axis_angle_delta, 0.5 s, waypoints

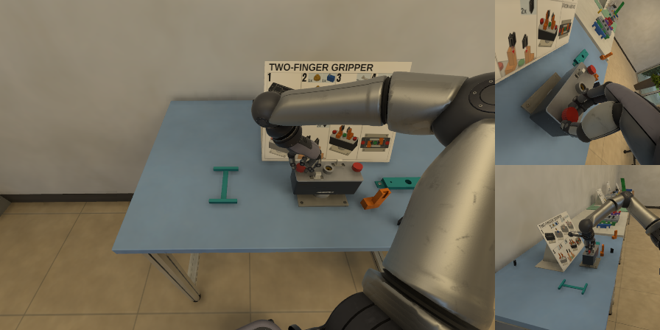R 422 -284 112, -1 1 -100, -40 -92 -1, 18, tips 14 24 104, 20 55 105, 5 53 105, -9 36 46. Base. Head -20 49. Camera 124 -29 539, 62 -23 -75, -34 -94 0

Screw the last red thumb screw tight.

position: 0.2 -0.1 0.2; rotation: -0.04 -0.01 -1.00 15.4; gripper: 0.4; thumb: -0.1 0.7 -0.1; index: -0.1 -0.6 -0.2; middle: 0.1 -0.5 -0.1; ring: 0.0 0.0 0.0
base: 0.0 0.0 0.0
